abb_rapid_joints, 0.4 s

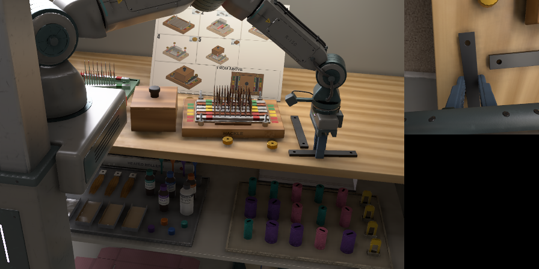R joints 48 78 -37 64 47 53 -10, 317 -591 12, 0 0 -100, 99 16 0, 21. Torso joints 585. Base. Camera -883 -466 716, 86 13 -49, 16 -99 2
MoveAbsJ [48.4,77.5,-36.5,63.8,47.1,52.6,-9.8], vmax, fine, tool0;
g_MoveTo 20.9;
Set_torso [584.9];
Set_base [0.0,0.0,0.0];

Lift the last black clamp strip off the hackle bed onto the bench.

MoveAbsJ [56.7,73.2,-18.9,63.6,25.5,46.9,0.5], vmax, fine, tool0;
g_MoveTo 0.0;
Set_base [0.1,0.0,0.0];
